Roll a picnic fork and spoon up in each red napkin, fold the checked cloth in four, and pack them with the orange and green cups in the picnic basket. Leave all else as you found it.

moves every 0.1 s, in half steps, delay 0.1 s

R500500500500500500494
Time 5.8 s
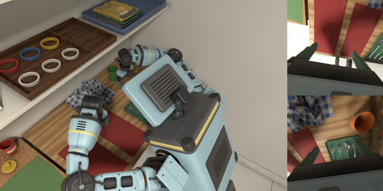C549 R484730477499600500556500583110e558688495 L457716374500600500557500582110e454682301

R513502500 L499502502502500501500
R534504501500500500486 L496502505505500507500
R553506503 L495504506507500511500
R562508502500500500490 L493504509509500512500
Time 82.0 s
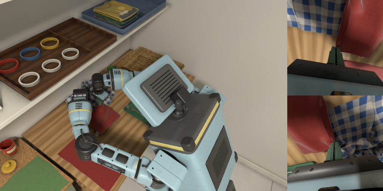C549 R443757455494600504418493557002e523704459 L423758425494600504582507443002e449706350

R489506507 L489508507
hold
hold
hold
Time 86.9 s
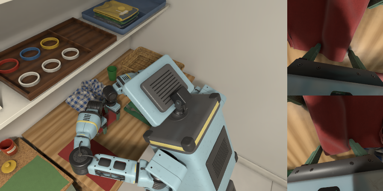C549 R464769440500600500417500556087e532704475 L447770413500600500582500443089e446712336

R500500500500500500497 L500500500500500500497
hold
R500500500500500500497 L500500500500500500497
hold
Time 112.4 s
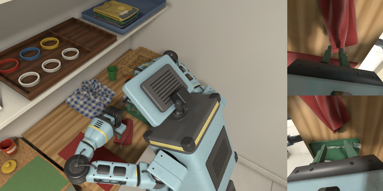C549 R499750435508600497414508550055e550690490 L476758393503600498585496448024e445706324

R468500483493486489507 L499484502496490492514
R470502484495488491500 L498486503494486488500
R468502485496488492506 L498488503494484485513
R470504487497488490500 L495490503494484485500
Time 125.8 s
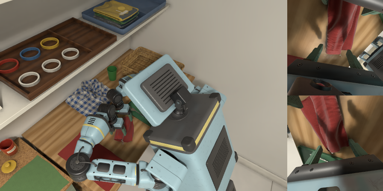C549 R485765429525597495405526520086e533704477 L478761399526597495594474480076e445710328

R497508500 L503522500499498502500
R498506499500498500500 L501520498499498502500
R500504500 L500518500500498500500
R499502502 L500510500
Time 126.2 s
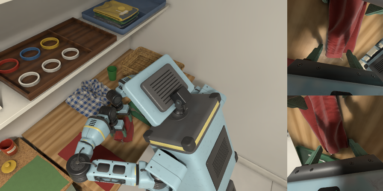C549 R485766429525597495405526518086e533704477 L479766399525597495595474482076e445712328

hold
hold
hold
R500502500500500500497 L500500500500500500497
hold
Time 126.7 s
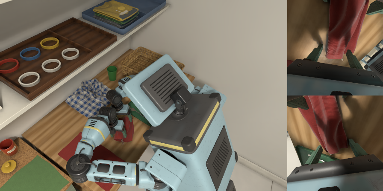C549 R485767429525597495405526518086e533705477 L479767399525597495595474482076e445713328

R501502498500500500497 L502502501500500500497
hold
R500500500 L500500500500500500496
hold
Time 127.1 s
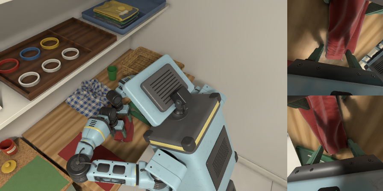C549 R485767429525597495405526518079e533705477 L479767400525597495595474483067e445713329

R500500500500498500497 L500500500500500500497
hold
R500502500500500500497 L500502500500500500497
hold
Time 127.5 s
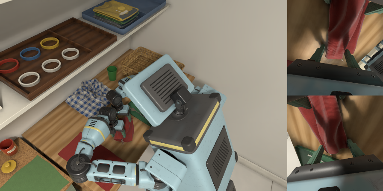C549 R485767429525597496405526517073e533705477 L479767400525597495595474483061e445713328

R500500500500500500497 L500500500
hold
R500500500500500500497 L500500500500500500497
hold
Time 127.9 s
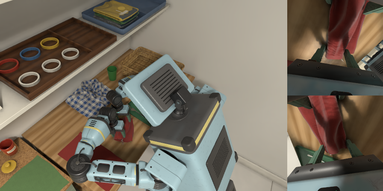C549 R485767429525597495405526517067e533705477 L479767400525597495595474483058e445713328

R502502501500500500497 L500502500500500500497
Le498492499
R500500500500500500497e500498500 L500500500500500500497
Re502496501
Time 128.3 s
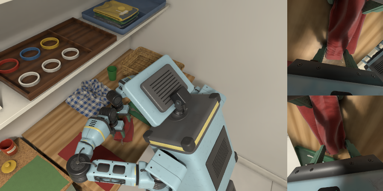C549 R485768429525597495405526517061e533705477 L479768400525597495595474483052e445713328

hold
hold
R500498500
hold
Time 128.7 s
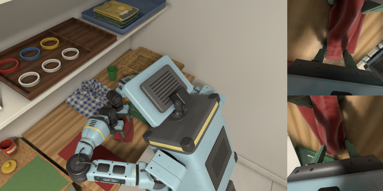C549 R485767429525597495405526517061e533705477 L479767400525597495595474483052e445713329

R500502500500500500497 L500502500500500500497
R500502500
R500502500500500500497 L500502500500500500497
R500500500500500500497
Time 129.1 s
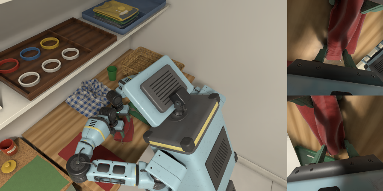C549 R485767429525597495405526517058e533705477 L479767400525597495595474483046e445713328

hold
R501500498500500500497
hold
R500500500
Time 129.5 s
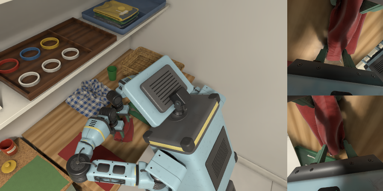C549 R485767429525597495405526517053e533705477 L479768400525597495595474483046e445713328

R500500500498500499497 L500500500500500500497
hold
R500502500500500500497 L501500498500500500497
L503500500500500500497
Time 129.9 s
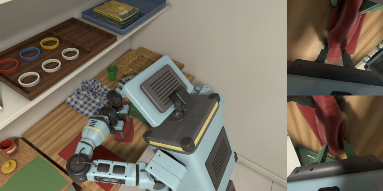C549 R485767429526597495405526517050e533705477 L479768400525597495595474483043e445713328

hold
hold
R500500500500500500497 L500502500500500500497
R502502501
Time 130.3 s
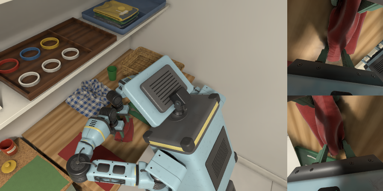C549 R485768429525597495405526517044e533705477 L479768400525597495595474482037e445713329

R502502501500500500497 L500502500500500500497
hold
R500500500500500500497 L500500500500500500497
hold
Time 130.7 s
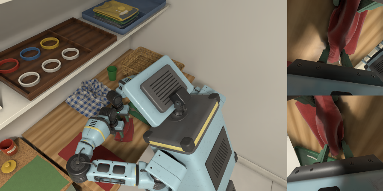C549 R485768429525597495405526517038e533706477 L479768400525597495595474482031e445713329

R500500500500500500497 L500500500500500500497
hold
R501502498500500500497 L500502500500500500497
hold
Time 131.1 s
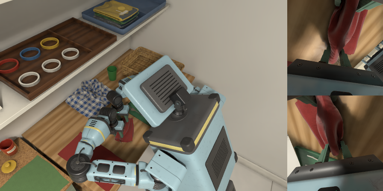C549 R485768429525597495405526517032e533706477 L479768399525597495595474482026e445713329

R500502500500500500497
hold
R500500500500500500497 L500500500500498500497
hold
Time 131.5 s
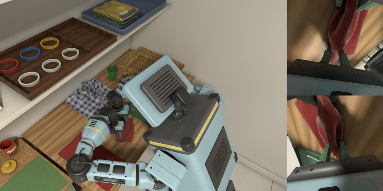C549 R485768429525597495405526517026e533706477 L479768399525597495595474483023e445713329

R500502500500500500497 L500502500500500500497
hold
hold
R500500500500500500497 L500502500500500500497
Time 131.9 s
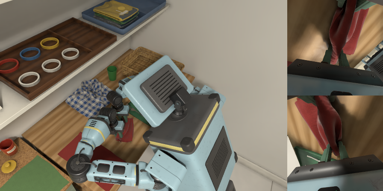C549 R485768429525597495405526517023e533706477 L479768399526597495595474483021e445713328

hold
R501502498500500500497 L500504500500500500497
hold
R502502501500500500497
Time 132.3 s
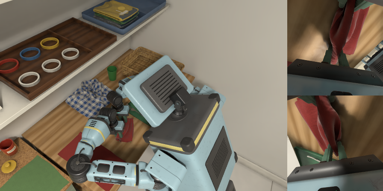C549 R485768429525597495405525517017e533706477 L479768399526597495595474483020e445713328

hold
hold
R500500500500500500497
R500502500
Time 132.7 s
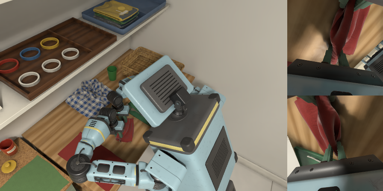C549 R485769429525597495405525517012e533706477 L479768399526596495595474483020e445713328

R500502500500500500497
hold
R500502500501500498497
L502506501
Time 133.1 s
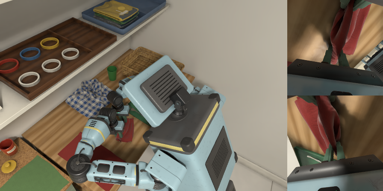C549 R486769429525597495405525517010e533706477 L479768399526597495595474483020e445713328

R500504500500502500500
hold
hold
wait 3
R495496503501504506500 L495498503501502506500
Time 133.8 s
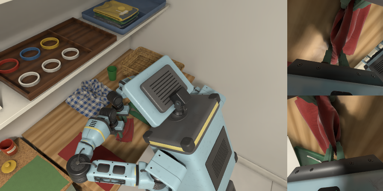C549 R486769429525597495405526517010e533706477 L479768399526597495595474483020e445713328

R491490505503506510500 L489492507503504512500
R487486507503508512500 L487490507503506515500
R484488508503508512500 L484490508503506515500
R484492508503508515500 L481492511505508514500
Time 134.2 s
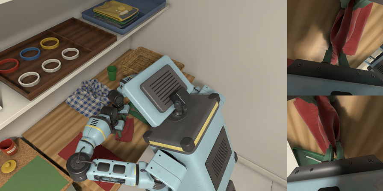C549 R484767430519598496404520520010e534704479 L477767400518598496596481480020e445711329

R484494508505510517500 L480494512506508515500
R483496509506510518500 L477494513505508517500
R483496509505512519500 L476496514506510518500
R481496511505512519500 L473496515506510518500
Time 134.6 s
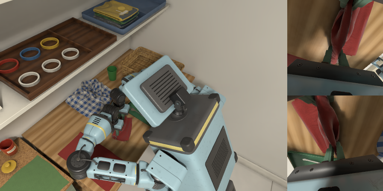C549 R481765432507600499404507526010e536702481 L473766403507600499596493474020e445709331

R481498511505512519500 L472496516505510519500
R481498511507512521500e509484507 L472496516507512521500
R483498509507512521500 L473498515508512522497
R483496509508510522500 L473498515508510522500
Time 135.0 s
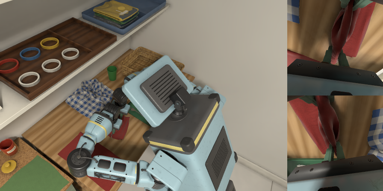C549 R477765434492600503406492534010e539700483 L466765406492600503594509466020e446707332

R481500511508510522500 L475498516510510520500
R481498511508510522500 L475498516511508521500
R481498511510508523500 L476498514511508521500e501488498
R481498511512508524500 L476498514513508523500e501492498
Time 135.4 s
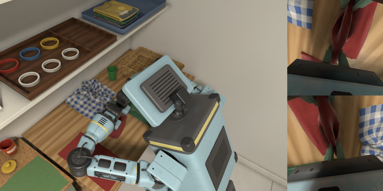C549 R473765437477597510411475539010e540698484 L460765409476596511588526461020e446706332

R483498509512510524500 L477498513513508523500e501498498
R483498509510510523500 L477498513513508523500
R483498509510508523500 L479498514513508523500
R484498508513508523500e497492495 L480500512511506521500
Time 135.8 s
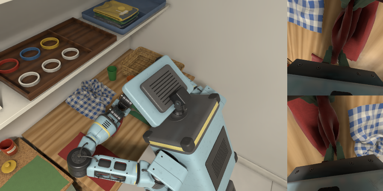C549 R469764439461590520420456541010e540696484 L455764412461589521580545459020e446705331

R485496509513508523500e493490489 L481498511511506521500
R485496509510508523500 L484498510513508523500
R487498507511508521500 L484498510513506523500
R487498507513506523500 L484500510512506520500
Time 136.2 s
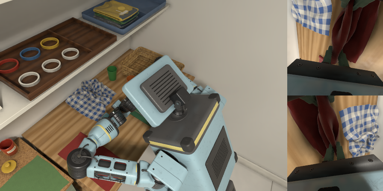C549 R466764441448580530431440540010e539695482 L451763415447579531569561461020e445706331

R485498506513506523500 L484500510512506520500
R487496507512506520500 L484500510512504520500
R488496506512504520500 L485498509512504520500
R488498506511504519500 L488500509512504517500
